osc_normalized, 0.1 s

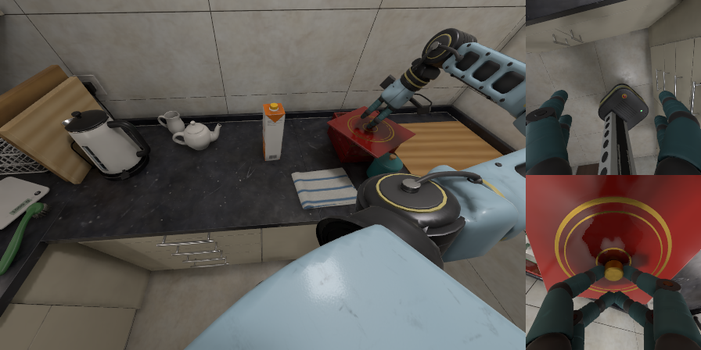R 270 -644 961, 34 6 -94, -13 99 2, 17, tips 19 -16 130, 19 17 131, -19 7 127, -19 -4 126. L 288 405 941, 0 0 -100, 67 -74 0, 112, tips 19 66 131, 19 -66 131, -19 -66 131, -19 66 131. Base. Head -40 52. Camera 108 -50 1300, 48 -40 -78, -64 -77 0

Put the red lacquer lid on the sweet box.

[0.061, -0.161, 0.000, 0.002, -0.001, -0.156, 0.96, 0.000, 0.000, 0.000, 0.000, 0.000, 0.000, 0.000, 0.006, 0.000, 0.000, 0.000, 0.000, 0.002, -0.002, 0.000, 0.000, 0.000, 0.000, -1.00, 0.000, 0.000, 0.000, 0.000, 0.000, 0.000, 0.000, 0.000, 0.000, 0.000, 0.000, 0.000, 0.000, 0.000, 0.000, 0.000, 0.000]
